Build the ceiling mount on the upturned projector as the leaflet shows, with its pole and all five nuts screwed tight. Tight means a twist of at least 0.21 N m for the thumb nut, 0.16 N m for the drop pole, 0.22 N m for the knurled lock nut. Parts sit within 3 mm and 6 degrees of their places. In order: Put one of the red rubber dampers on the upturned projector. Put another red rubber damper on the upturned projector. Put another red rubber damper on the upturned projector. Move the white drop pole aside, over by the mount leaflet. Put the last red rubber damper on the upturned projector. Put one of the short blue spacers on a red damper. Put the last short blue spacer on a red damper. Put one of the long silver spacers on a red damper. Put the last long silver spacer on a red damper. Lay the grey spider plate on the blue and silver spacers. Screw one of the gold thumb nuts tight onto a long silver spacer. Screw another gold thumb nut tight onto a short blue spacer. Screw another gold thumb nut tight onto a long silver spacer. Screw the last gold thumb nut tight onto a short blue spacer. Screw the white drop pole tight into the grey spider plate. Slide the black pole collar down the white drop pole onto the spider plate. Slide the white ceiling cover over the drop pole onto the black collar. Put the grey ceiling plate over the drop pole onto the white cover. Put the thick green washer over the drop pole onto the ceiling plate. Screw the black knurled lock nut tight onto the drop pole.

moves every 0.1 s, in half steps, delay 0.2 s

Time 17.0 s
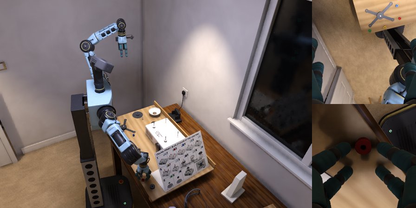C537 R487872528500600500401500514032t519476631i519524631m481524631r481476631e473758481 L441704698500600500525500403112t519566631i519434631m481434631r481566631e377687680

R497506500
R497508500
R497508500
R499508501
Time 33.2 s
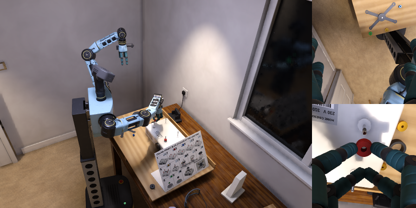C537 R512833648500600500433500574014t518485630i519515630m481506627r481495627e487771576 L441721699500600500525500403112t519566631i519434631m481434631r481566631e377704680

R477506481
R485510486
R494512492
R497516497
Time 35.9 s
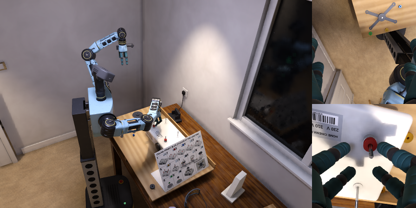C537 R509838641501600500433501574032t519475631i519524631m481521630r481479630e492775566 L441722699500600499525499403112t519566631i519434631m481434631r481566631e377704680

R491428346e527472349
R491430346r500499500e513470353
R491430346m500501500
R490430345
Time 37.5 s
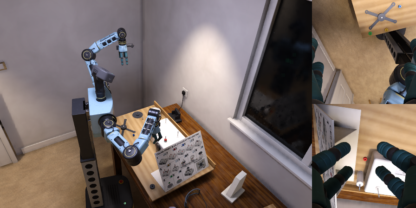C537 R505792544501600501433500574032t519476631i519524631m481524631r481476631e472758478 L441721698500600499525500403112t519566631i519434631m481434631r481566631e377704680

R492456407
R494472442
hold
R498494490
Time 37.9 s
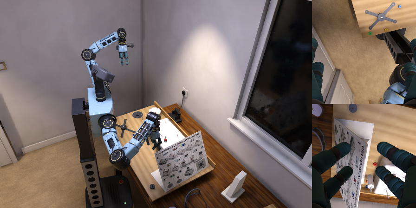C537 R504782524501600500433500574032t519476631i519524631m481524631r481476631e457757470 L441721698500600500525500403112t519566631i519434631m481434631r481566631e377704680

R498498496
hold
hold
B502497500
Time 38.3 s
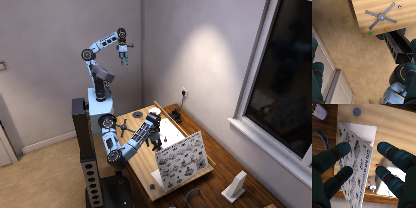C537 R504781520500600500433501574032t519476631i519524631m481524631r481476631e455756470 L441721699500600500525500403112t519566631i519434631m481434631r481566631e377704680

B506489500
B513477500
B520466500
B526457500
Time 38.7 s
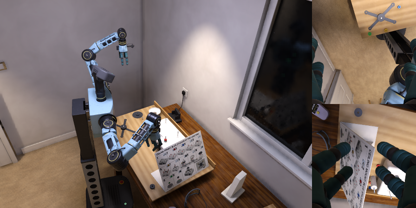C537 R505780519501600499433501574032t519476631i519524631m481524631r481476631e457756468 L442722698500600499525499403112t519566631i519434631m481434631r481566631e379704679

B530450500
B532446500
B532445500
B530448500
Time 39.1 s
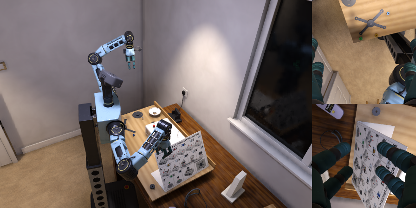C537 R522781502500600500433501574032t519476631i519524631m481524631r481476631e470756454 L459721680500600500525500403112t519566631i519434631m481434631r481566631e393704664

B527454500
B523462500
B517472500
B509484500
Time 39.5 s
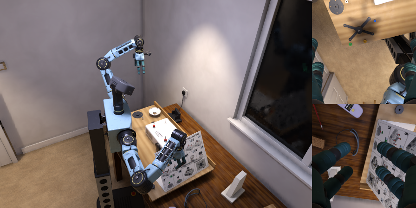C537 R539781484500600500433500574032t519476631i519524631m481524631r481476631e489756436 L477721662500600500525500403112t519566631i519434631m481434631r481566631e411704647

hold
hold
hold
hold
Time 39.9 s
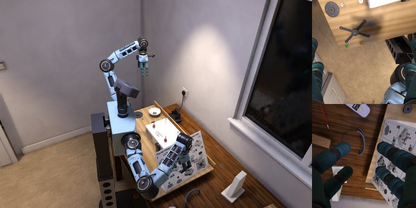C537 R544781480500600500433500574032t519476631i519524631m481524631r481476631e496756430 L482721658500600500525500403112t519566631i519434631m481434631r481566631e417705640

hold
hold
hold
hold
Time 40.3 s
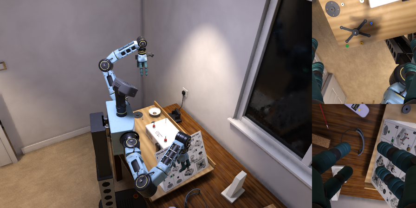C537 R543781480500600499433501574032t519476631i519524631m481524631r481476631e495756430 L481721659500600500525500403112t519566631i519434631m481434631r481566631e417704640

hold
hold
hold
hold
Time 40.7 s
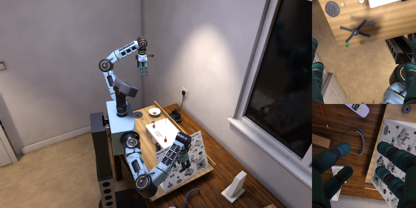C537 R543781480500600499433501574032t519476631i519524631m481524631r481476631e495756430 L481721659500600500525500403112t519566631i519434631m481434631r481566631e417704640

hold
B502501491
B505503475
B508506457
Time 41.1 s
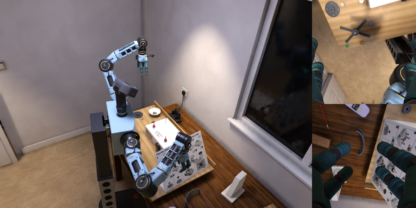C537 R544781480500600499433501574032t519476631i519524631m481524631r481476631e495756430 L481721659500600500525500403112t519566631i519434631m481434631r481566631e417704640

B510508444
B511508439
B511507442
B509506452
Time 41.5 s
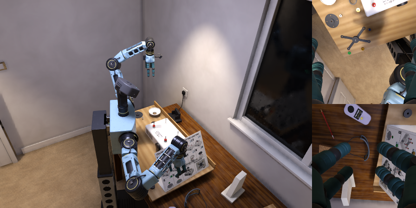C537 R536781470500600499443501583032t519476631i519524631m481524631r481476631e484756427 L498721656500600500512500401112t519566631i519434631m481434631r481566631e430704645

B506504468
B502502486
hold
hold
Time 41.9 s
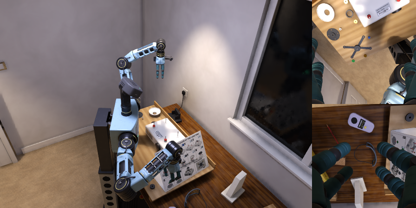C537 R529781462500600499454501589032t519476631i519524631m481524631r481476631e470756426 L515721651500600500500500400112t519566631i519434631m481434631r481566631e447704649

hold
hold
hold
hold
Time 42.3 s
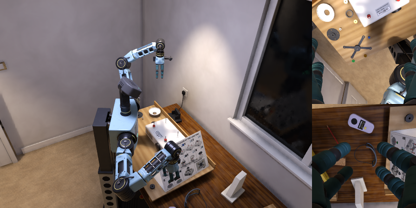C537 R529781462500600499454501589032t519476631i519524631m481524631r481476631e469756426 L513721651500600500500500400112t519566631i519434631m481434631r481566631e447704649

hold
hold
B499501500
B494509500
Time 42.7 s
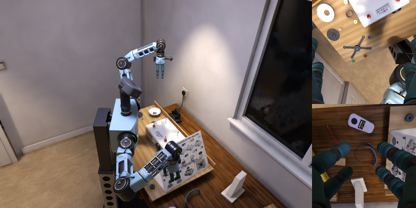C537 R529781462500600499454501589032t519476631i519524631m481524631r481476631e469756426 L514721651500600500500500400112t519566631i519434631m481434631r481566631e448704649

B487522501
B482532501
B481532501
B486523501
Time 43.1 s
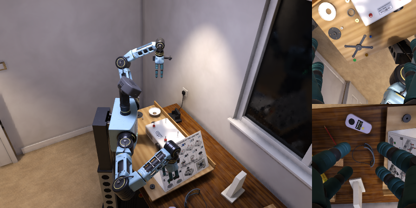C537 R526782466500600500454500589032t519476631i519524631m481524631r481476631e467756430 L511721654499600501500501400112t519566631i519434631m481434631r481566631e445704653

hold
hold
hold
hold
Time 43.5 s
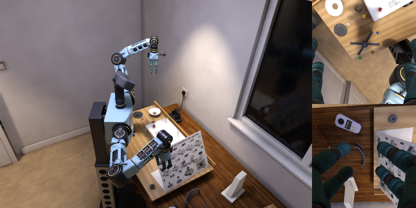C537 R519779479501600498454502589032t519476631i519524631m481524631r481476631e462756440 L503722668500600499500499400112t519566631i519434631m481434631r481566631e439704663

hold
hold
hold
hold
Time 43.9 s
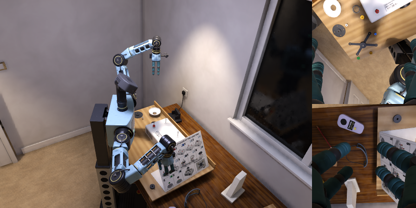C537 R522781475500600500454500589032t519476631i519524631m481524631r481476631e462756439 L506721663500600500500500400112t519566631i519434631m481434631r481566631e439704663

hold
hold
hold
hold
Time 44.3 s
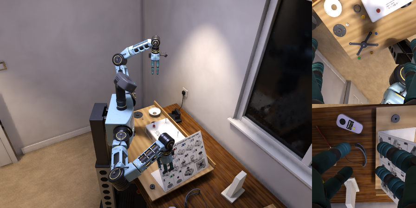C537 R521781476500600499454501589032t519476631i519524631m481524631r481476631e462756439 L505721665500600500500500400112t519566631i519434631m481434631r481566631e439704663

hold
R496500503 L495502504
R497508501e500510500 L497510501e500510500
R498524499e500524500 L498524499e500524500
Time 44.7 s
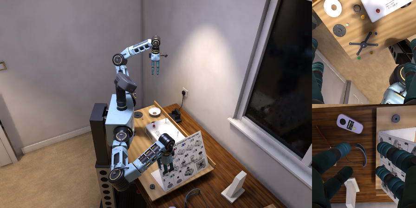C537 R521781476500600499454501589032t519476631i519524631m481524631r481476631e462756439 L505721665500600500500500400112t519566631i519434631m481434631r481566631e439704663

R498542499e500540500 L498540499e500540500
R497556501e497550501 L497556501e498552504
R497564501e496554500 L497564501e495558504
R499560502e497554501 L497562501e498558504
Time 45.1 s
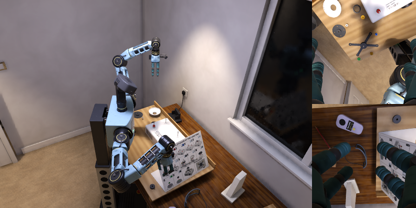C537 R521785476500600499454501589032t519476631i519524631m481524631r481476631e462759439 L505726664500600500500500400112t519566631i519434631m481434631r481566631e439707663

R497556501e500554500 L497558501e499556502
R497552501e500554500 L497554501e500554500
R497552501e500554500 L497552501e500554500
R497554501e500554500 L497554501e500554500
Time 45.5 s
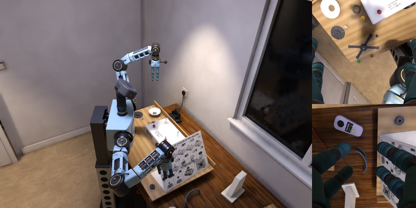C537 R521795476500600499454501589032t519476631i519524631m481524631r481476631e461768439 L505736664500600500500500400112t519566631i519434631m481434631r481566631e439716663

R497554501e500554500 L497554501e500554500
R497552501e502554501 L497552501e501554498
R497552501e502556501 L497552501e501554498
R497546501e504556500 L497546501e504552497
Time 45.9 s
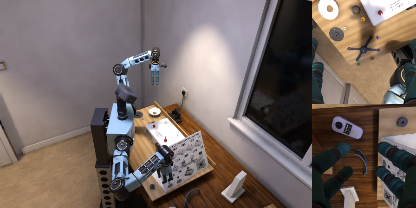C537 R521804476500600499454501589032t519476631i519524631m481524631r481476631e461777439 L505745664500600500500500400112t519566631i519434631m481434631r481566631e438725663

R497534501e506548501 L497534501e505544496
hold
hold
hold
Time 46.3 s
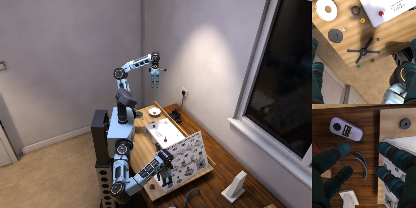C537 R521811476500600499454501589032t519476631i519524631m481524631r481476631e461786439 L506752665500600500500500400112t519566631i519434631m481434631r481566631e439734663

hold
B501498500
B507490500
B515478499
B521469499
